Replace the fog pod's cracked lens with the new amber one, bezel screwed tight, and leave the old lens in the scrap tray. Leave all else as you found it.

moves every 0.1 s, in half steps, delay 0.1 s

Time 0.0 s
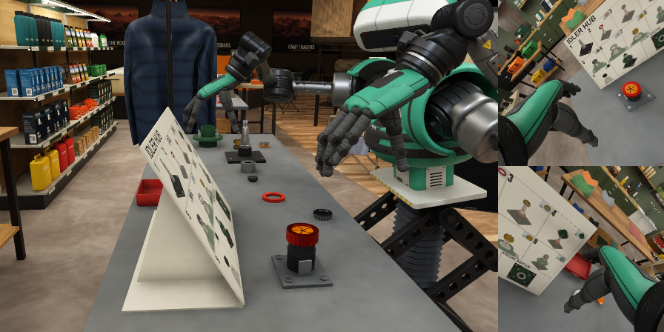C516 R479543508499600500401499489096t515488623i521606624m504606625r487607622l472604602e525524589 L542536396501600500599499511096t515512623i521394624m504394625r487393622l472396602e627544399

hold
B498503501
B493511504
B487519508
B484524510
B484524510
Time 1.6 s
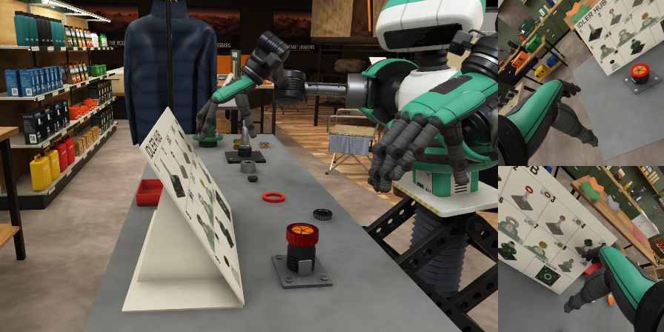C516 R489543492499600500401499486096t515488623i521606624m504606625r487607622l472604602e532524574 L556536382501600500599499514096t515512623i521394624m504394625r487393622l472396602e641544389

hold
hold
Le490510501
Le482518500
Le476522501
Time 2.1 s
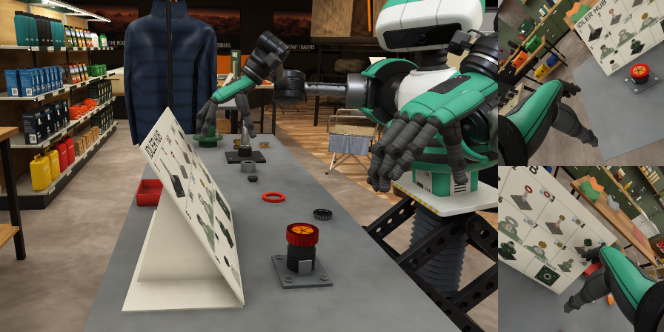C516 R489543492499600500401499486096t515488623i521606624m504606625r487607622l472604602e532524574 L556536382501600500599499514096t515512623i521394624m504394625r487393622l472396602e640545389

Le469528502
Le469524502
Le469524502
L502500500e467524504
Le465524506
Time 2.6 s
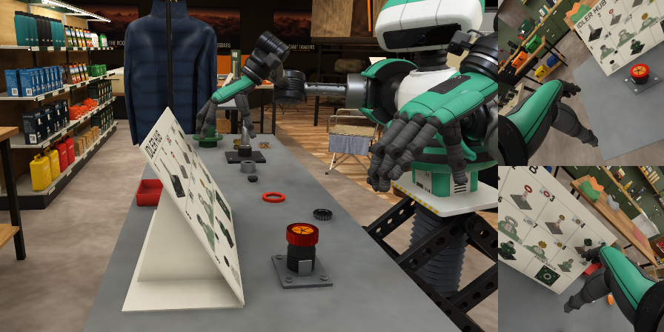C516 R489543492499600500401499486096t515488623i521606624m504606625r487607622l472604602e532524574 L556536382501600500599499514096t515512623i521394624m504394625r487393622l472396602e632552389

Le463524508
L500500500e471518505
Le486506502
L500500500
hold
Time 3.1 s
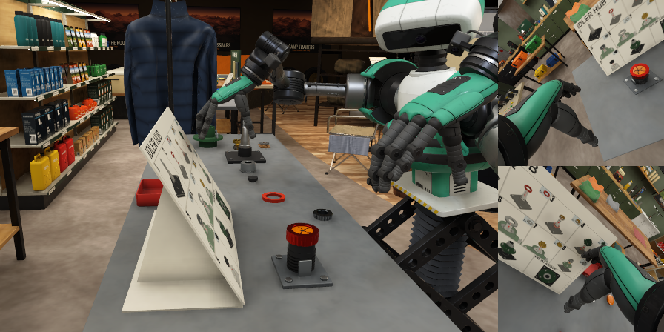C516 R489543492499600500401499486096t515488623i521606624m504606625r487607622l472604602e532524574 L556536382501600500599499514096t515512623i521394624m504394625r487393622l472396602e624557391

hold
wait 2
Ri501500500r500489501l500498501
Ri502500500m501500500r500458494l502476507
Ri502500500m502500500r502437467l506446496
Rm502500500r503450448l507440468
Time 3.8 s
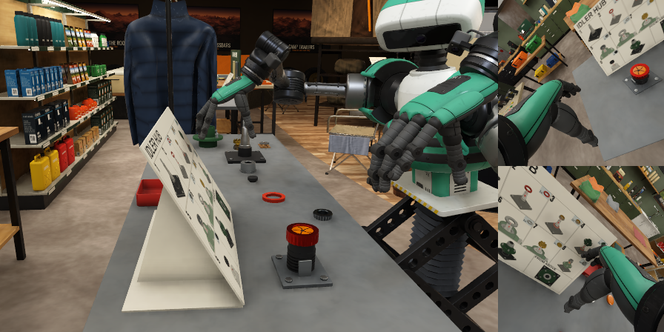C516 R489543492499600500401499486096t515488623i522605624m504606625r487589622l472597606e532524574 L556536382501600500599499514096t515512623i521394624m504394625r487393622l472396602e624557391

Rl505462455
Rl501489465
Rl500500486
Rr500501495l500501494
hold
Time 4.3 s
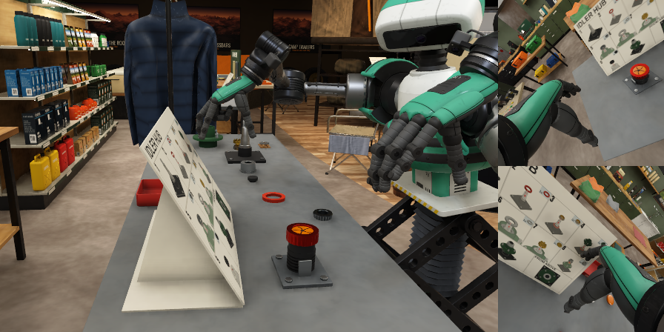C516 R489543492499600500401499486096t515488623i523606624m506606625r490539571l478538563e532524574 L556536382501600500599499514096t515512623i521394624m504394625r487393622l472396602e624557391

Li501500500r500511501l500502501
Li502500500m501500500r500542494l502524507
Li502500500m502500500r502563467l506554496
Lr503550448l507560468
Ll505538455
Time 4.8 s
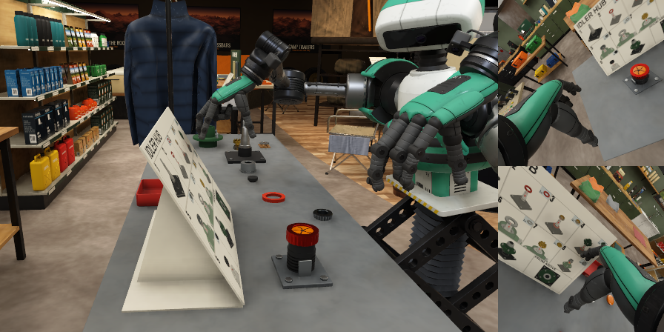C516 R489543492499600500401499486096t515488623i523606624m506606625r490540566l479539560e532524574 L556536382501600500599499514096t515512623i523395624m505394625r488451602l476439605e624557391

Ll501511465
Ll500500486
Li500502501r500499495l500499494
L495502507500506500500t500494501i500508501m500506500
L488508519500516500500t500489501m500512500e514492498
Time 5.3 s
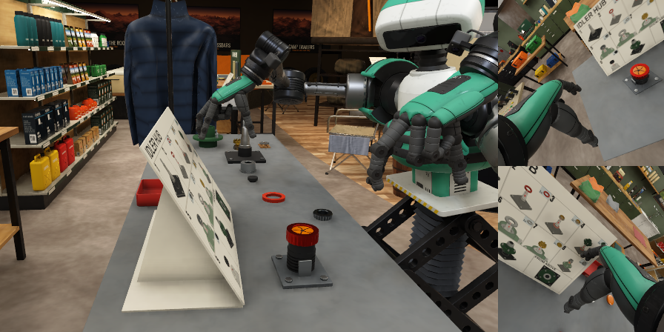C516 R489543492499600500401499486096t515488623i523606624m506606625r490540566l479539560e532524574 L556536382501600500599499514096t515512623i523395624m506394625r490460569l478462562e624557391

L480514532500530500500t500492501m500511500e525486495
L472520545500544500500t500494500i501504500m500505500e521484494
L463526556500552500500t500495501i500503500e507488495
L458530563500558502500t500487501i500507501m500505500r500500498l500499498e495492495
L456532565500560502500t500498500i500501500m500501500r499500500l500499500e489486493
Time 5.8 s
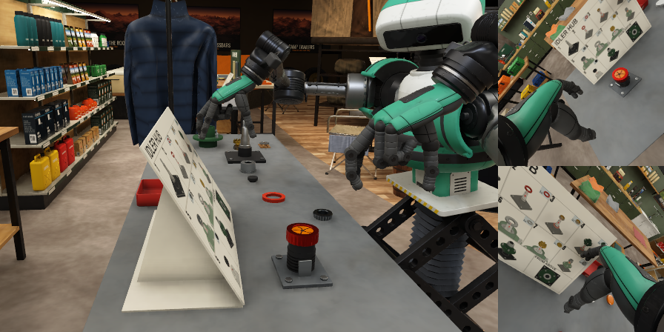C516 R489543492499600500401499486096t515488623i523606624m506606625r490540566l479539560e532524574 L549542394501600499597499477079t515499625i524406625m506405625r490460566l479461560e627553389

L456532565502562502500t500494500i500503500m500504500r500500499l501500499
L458530565502562502500t500506499i500499499m500499500r500500501l501500501
L458530565500562502500
L463526560500554502500l500500501e478442483
L468520547502542500500e477446487
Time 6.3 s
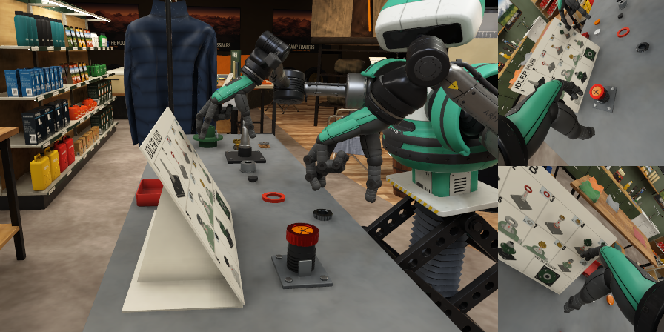C516 R489543492499600500401499486096t515488623i523606624m506606625r490540566l479539560e532524574 L537550412501600499569499427076t515498624i523407625m506407625r490460566l479461559e622540385

L474518535502536500500e470470494
L476520533502534502500e453514504
L471532543502540502500e434546514
L468544547500544500500
L476546533500530502500
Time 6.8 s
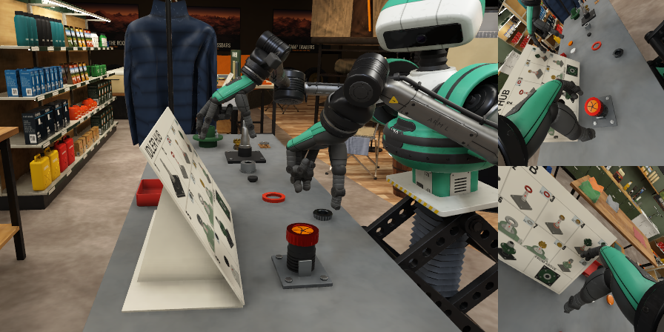C516 R489543492499600500401499486096t515488623i523606624m506606625r490540566l479539560e532524574 L531557421501600500542500409077t515500624i523407625m506407625r490460566l479461560e612541385

L490542517500514502500
L499524506
L502506500
L502500500500500500500
L500500500
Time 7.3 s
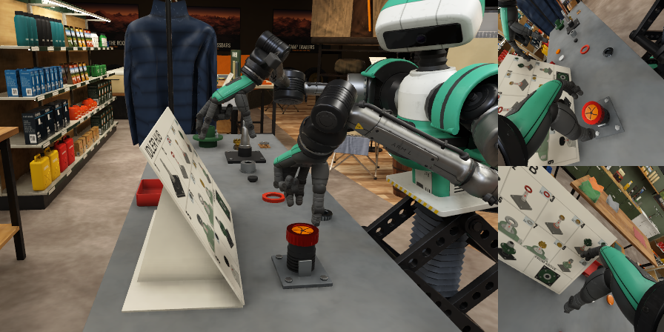C516 R489543492499600500401499486096t515488623i523606624m506606625r490540566l479539560e532524574 L527565426500600500527500404077t515500624i523407625m506407625r490460566l479461560e606547388

L500502500t500496500i500504500m500503500
L498514502t500494500i500506500m500505500
L496528503t500498500i500502500m500501500
L496538503t500492501i500505501m500504500r500500499l500500499
L498542504t500498500i500501500m500502500r500501500l501500500
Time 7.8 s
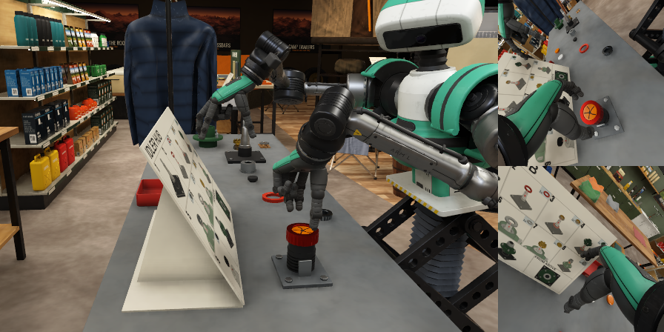C516 R489543492499600500401499486096t515488623i523606624m506606625r490540566l479539560e532524574 L527568427500600500527500404069t515495624i523412625m506411625r490460566l479461560e606548388

L500536502t500499500r500501500l501500500
L500526500r500500501
L500512500r500499500
hold
hold
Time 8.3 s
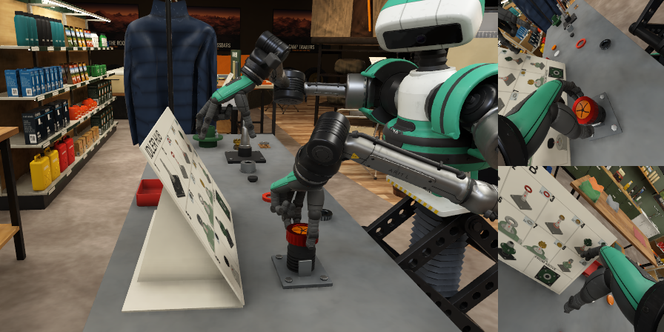C516 R489543492499600500401499486096t515488623i523606624m506606625r490540566l479539560e532524574 L526577427500600500527500404066t515493624i523413625m506413625r490460566l479461560e608550389

Lt500498500i500504500m501503500
Lt500492500i500509500m501508500
Lt500488500i500513500m500512500
Lt500489500i500511500m500512500
Lt500496499i500503500m500501499
Lt501481497i499509499m500506498r500500497l500500498
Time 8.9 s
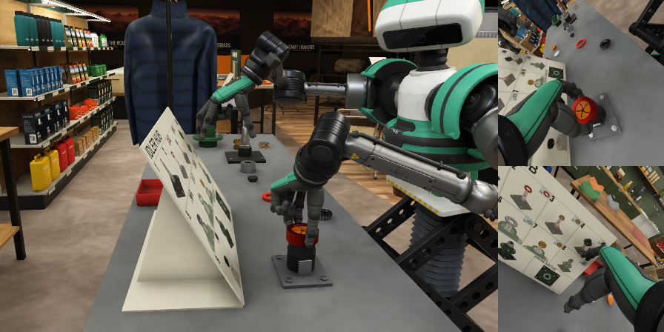C516 R489543492499600500401499486096t515488623i523606624m506606625r490540566l479539560e532524574 L526577427500600500527500404052t515488625i524420625m506421626r490460566l479461560e608550389

Lt502466492i498515497m499513495
Lt503463491i498518497m499516496r500500497l500500497
Lt503462490i498522496m500519495r500500497
Lr500500497l501500498
Lm500518495r500500497l501499498
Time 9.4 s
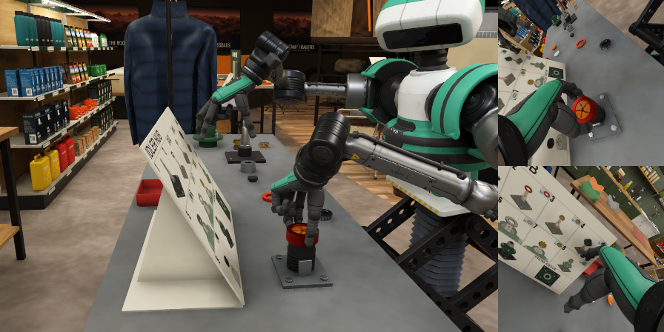C516 R489543492499600500401499486096t515488623i523606624m506606625r490540566l479539560e532524574 L527577427500600500527500404050t515486624i524420625m506422625r490460563l479461557e608550389

Lt503462489r500500497l500499498
hold
L500500500500494500500r500499497l500500498
L500500500500454500500
L500500498500416500500l500499498
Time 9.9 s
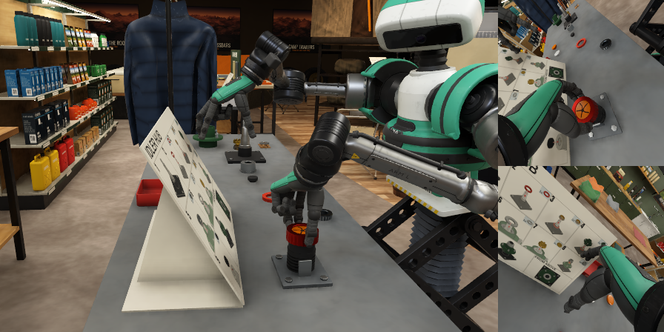C516 R489543492499600500401499486096t515488623i523606624m506606625r490540566l479539560e532524574 L527577427500600500529500404049t515486624i524421625m506422625r490460559l479460554e609550388

L500498498502416500500e572410474
L500498500502434502500r499499499l500499499e549386482
L498498504500444502500e531362492
L498498504500444500500e516370502
L498498502502438500500t505462490i497520496m500516495r500498499
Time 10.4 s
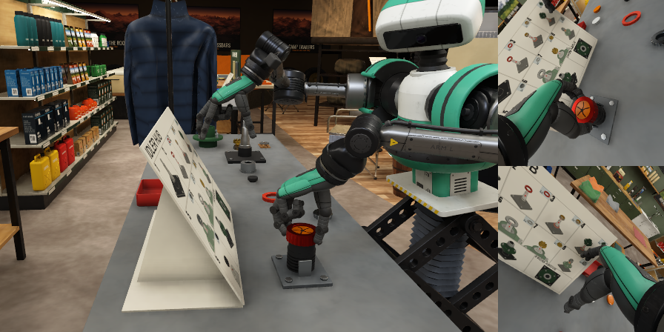C516 R489543492499600500401499486096t515488623i523606624m506606625r490540566l479539560e532524574 L527577427501600500582499443049t514486624i524421625m506422625r490458556l478459552e624524383

L498498502502430502500e499430512
L500500502500426500500t505463490i497518496
L498500502500418500500t505464491m500515496e471488503
L498498502500406502500t506465491m500515496
L498498502500400502500i498517497
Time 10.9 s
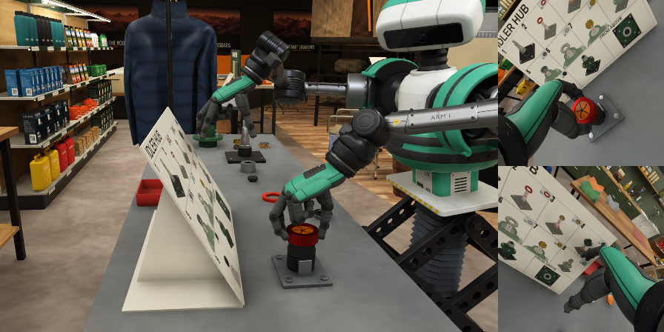C516 R489543492499600500401499486096t515488623i523606624m506606625r490540566l479539560e532524574 L527577427501600500600499506050t513487624i523422625m506423625r490457556l478459551e622508385

L496498503500398502500
L496498503500394502500t507464491
L496498503500390500500
L496498503500388500500
L493498505500388500500e408504545
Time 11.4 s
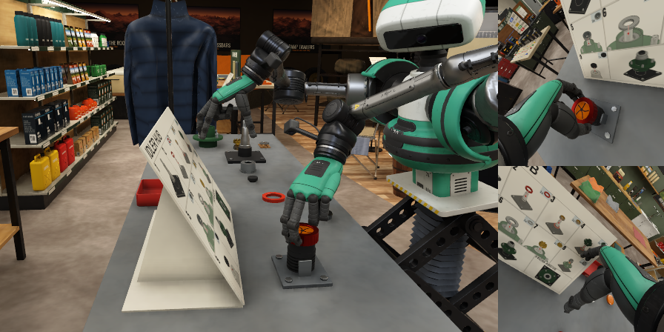C516 R489543492499600500401499486096t515488623i523606624m506606625r490540566l479539560e532524574 L527577427500600501550499586050t512487624i523422625m506422625r490457556l478459551e596490397

L494498503500390500500t510464490i498519496
L494500503502390500500t510466491i498519496m500517495
L494500503502420500500t505483498i499509499m500508498e459514523
Lt499501500i500501500m500501500
L494498501500496498500t498502500i500501500m501500500
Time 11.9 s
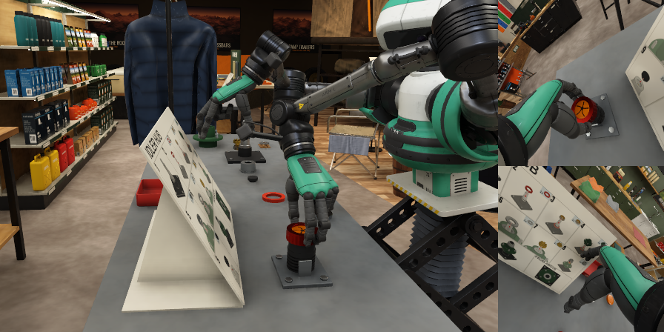C516 R489543492499600500401499486096t515488623i523606624m506606625r490540566l479539560e532524574 L527576427500600500459500591050t513485624i523419625m505420625r490457556l478459551e578492407

L496498502500506500500t499503500i500501500m501500500
L496500500502534500500t500503500i499500500m501500500
L498500500502574500500t500504500i500499500m500499500
L500498498500600500500t502507500i500495500m500497500r500501502l500501503
L502496498498608500500t503504500m501497500r500502506e575510447
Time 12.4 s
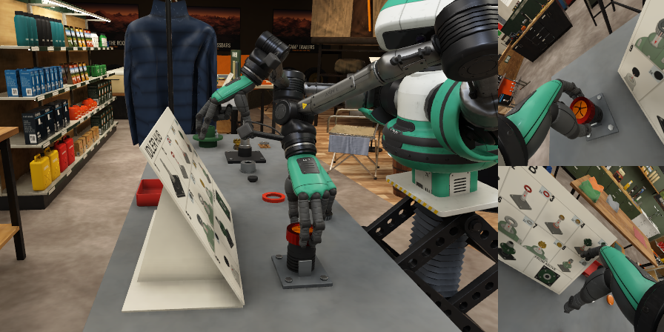C516 R489544492499600500401499486096t515488623i523606624m506606625r490540566l479539560e532524574 L526577427500600500483500599058t511489624i523417626m506415626r490457556l478459551e581491405

L502496498498610500500i500498500m501498500r500502504l501503504
L502498496498610500500t502499500i500502500m501501500r500502506l501501504
L502498496498606500500m500502500r500501505l501501504
L502498496498602500500
L502500496498596500500r500500502l500500502
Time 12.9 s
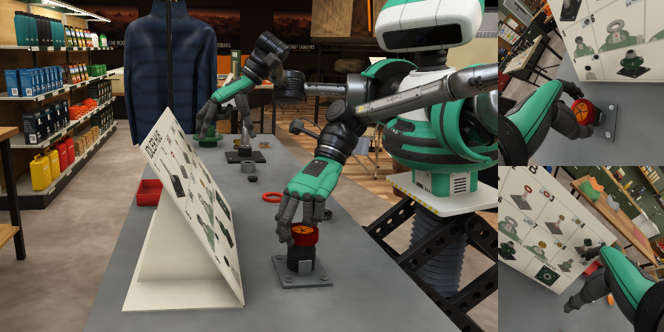C516 R489543492499600500401499486096t515488623i523606624m506606625r490540566l479539560e532524574 L526576427501600500581499558063t515492624i523414626m506414626r490460564l479461558e611505386

L502500498500590500500
L500500498500586502500r500500501
L500500498500586502500
L500502500500592500500
L500500500500594500500
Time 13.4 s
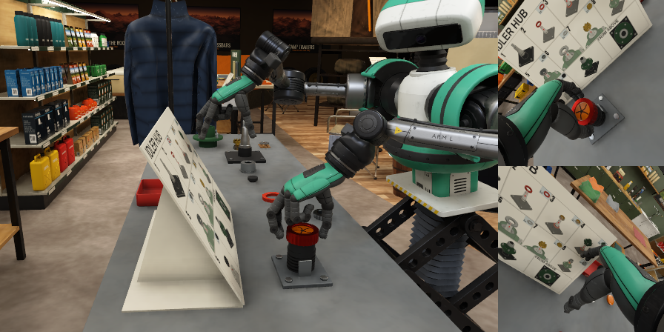C516 R489543492499600500401499486096t515488623i523606624m506606625r490540566l479539560e532524574 L527576427500600500599500486062t515492624i523415626m506415626r490460566l479461559e625531383

L500500500498590500500
L500500498498586500500e451380504
L498498496500588500500
L500498500500592500500t500498501m500501500
L498498504502566500500t500493501i500506500m500507500
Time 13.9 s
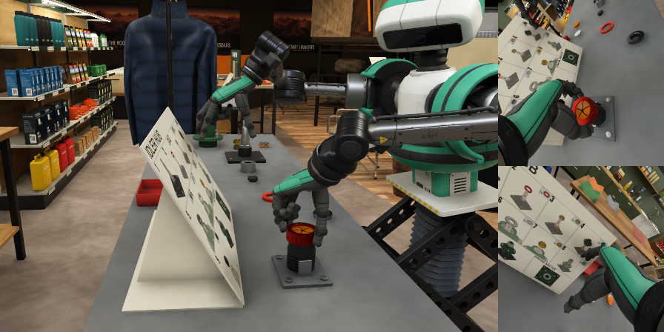C516 R489543492499600500401499486096t515488623i523606624m506606625r490540566l479539560e532524574 L527577427500600499555499416062t515492624i523415626m506415626r490460566l479461559e616512384

L498500504502524500500t500488500i500511500m500512500
L502500500500472498500t500495500i500511500m500511500
L504500498498430498500t500497499i500500499m500500499
L504500498500414500500t502482497i499506499m500506497r500500498l500500498
L504500500502414500500t504468493i499513498m500513495r500500497l501500497
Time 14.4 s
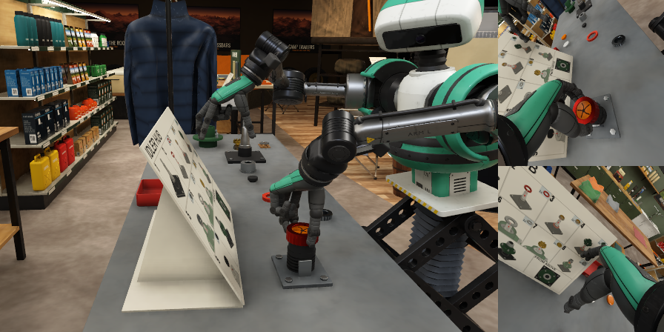C516 R489543492499600500401499486096t515488623i523606624m506606625r490540566l479539560e532524574 L526576427501600499552499414052t514489625i524421626m506422626r490460566l479461559e615510385

L502500504500418500500t505465492i499517498m499517495r500500497e545630495
L499498506500414500500t506463490i498522496m499521494r500500497l501499497e526604503
L500498504500408502500t508462490r500500497
L500498504498408502500t508462489m500518495r500500497l500500498
L500498504500412502500i498519496r500500497l500500498e468390494
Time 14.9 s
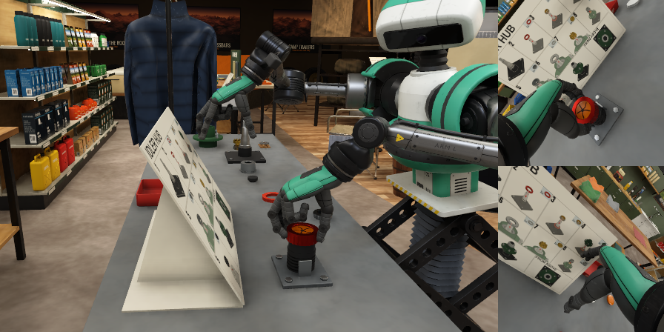C516 R489543491499600500401499486096t515488623i523606624m506606625r490540566l479539560e532524574 L527577426501600501598499479049t512487624i524422625m505424625r490460561l479460555e626534384

L500498504500414502500e445370505
L497498506500408500500t509461489i498518496r500499497l500499498e415386518
L495498507500398500500
L495498509500392502500t508463490m500516495
L493498509500392502500t509463491i498517497r499499499l500499499
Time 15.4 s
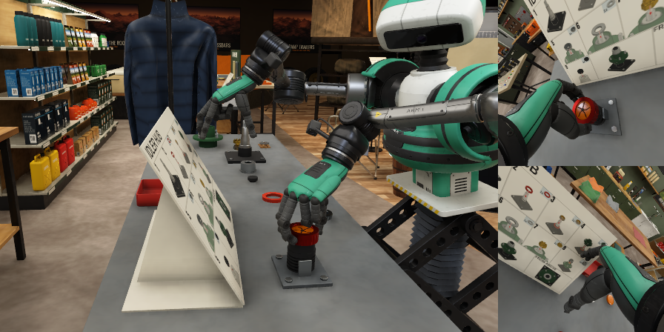C516 R489543492499600500401499486096t515488623i523606624m506606625r490540566l479539560e532524574 L527576426501600501579499562049t512487624i523422625m505424625r490459557l479460552e609505387

L493498507500392500500
L491498507500390500500t510465491m501516495r500499499l500499499
L491498507500390500500r500499499e417496552
L491498507500392500500e435510540
L489498505500424502500t510464491i499519496m501517495
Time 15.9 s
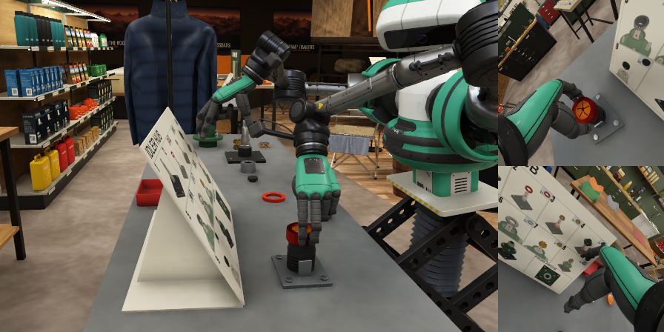C516 R489543492499600500401499486096t515488623i523606624m506606625r490540566l479539560e532524574 L528576426501600500488500599049t512486624i523421625m504423625r490458556l478458551e583494402

L489498505500468502500
L490498503500492502500
Li498521496m501519495r500499500
Lt508469492i499520496m501517495
L492500501500502500500t503485498i499509499m501508498
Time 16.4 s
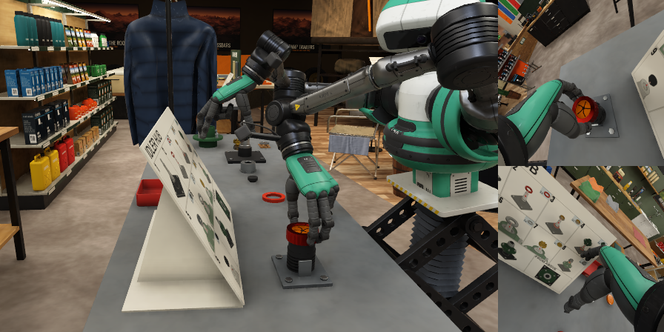C516 R489543492499600500401499486096t515488623i523606624m506606625r490540566l479539560e532524574 L528576427501600500455500589049t514485624i523420625m505422625r490457556l478458551e578495405

L496500500500506500500t499500500i501500500m500501500r500501500
L498498500500508502500t500501500i500499500m500499500
L500500500500508502500t500501500i500498500m500499500
L500500498500538500500t501501500i500498500m500498500
L500498496500580500500t500503500i500497500m500497500
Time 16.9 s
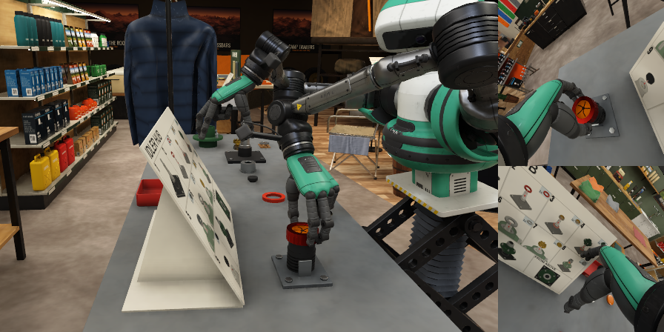C516 R489543492499600500401499486096t515488623i523606624m506606625r490540566l479539560e532524574 L528576427500600500459500591054t513487624i523418625m504420626r490458556l478458551e579494404

L500498496500602500500t501507500i500495500m501494500r500501504l500502504
L500498496498608502500i500497500m501496500l500501503
L500500498498608502500t501502500i501500500m501498500r500501507l501502506e590532442
L498500500500608500500t501499500i501502500m501500500
L498500500500606500500t500498500r500501504l500500503
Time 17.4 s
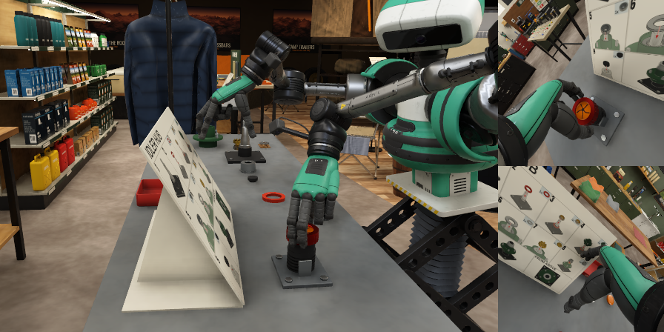C516 R489543492499600500401499486096t515488623i523606624m506606625r490540566l479539560e532524574 L528576426501600500545500589065t514494624i523413625m505415626r490459561l478460555e596497393

L498500498498606502500t500498500i500501500r500500502l500500502
L498500498500602502500r500500502l500500502
L498500502500598502500
L498500502500596502500
L498500502500594500500
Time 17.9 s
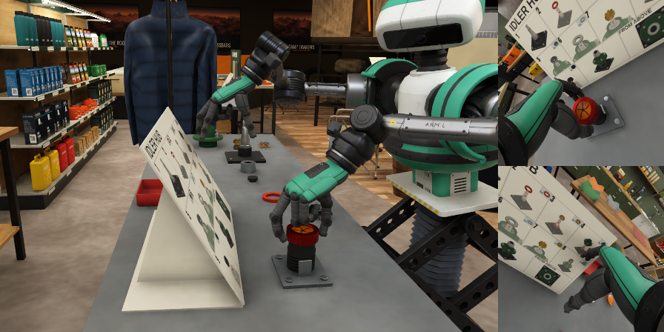C516 R489543492499600500401499486096t515488623i523606624m506606625r490540566l479539560e532524574 L527576426501600500600499503062t515492624i524415626m506415626r490460566l478461559e625529383

L498500502500594500500
L498500502500592500500
L500500500500590500500
L500498500500594500500e443412505
L498498502500598498500
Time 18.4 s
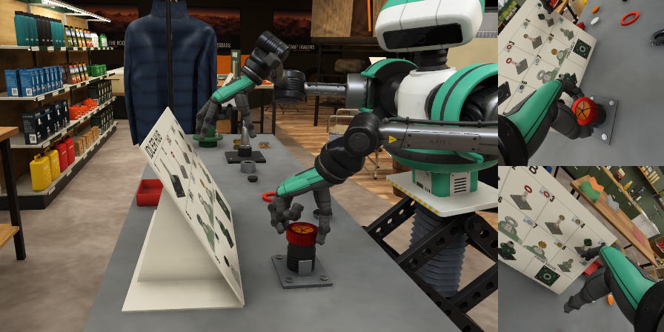C516 R489543492499600500401499486096t515488623i523606624m506606625r490540566l479539560e532524574 L527576427500600499567499425062t515492624i524415626m506415626r490460566l478461559e618516384

L497498506502578498500t500494500i500505500m500506500
L497498506t500489500i500511500m500511500
L502500500502484500500t500488500i500512500m500512500
L502498496500438500500t500496500i500499500m500499499
L502500496500414500500t502482498i499505499m500503498r500500498l501500498
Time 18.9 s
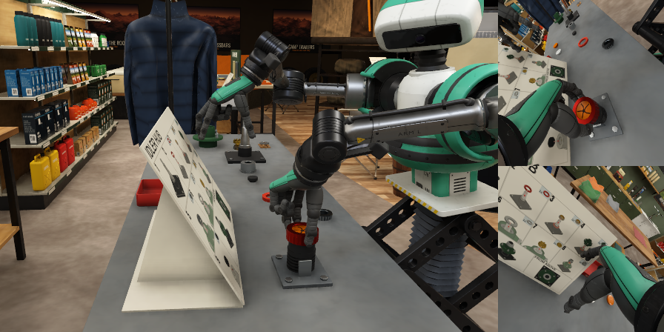C516 R489544492499600500401499486096t515488623i523606624m506606625r490540566l479539560e532524574 L526576427500600500541499409051t514488625i525421626m506423626r490460566l478461559e615512384

L502500498502408500500t504469493i498513497m500511495r500500497
L502500500502408500500t505465491i498518497m500516495l501500497
L500500500500406500500t506463490i498522496m500519495r500500497e530572502
L500498500500404502500r500500497l500500498
L500498500500404502500t506463489r500500497l500500498
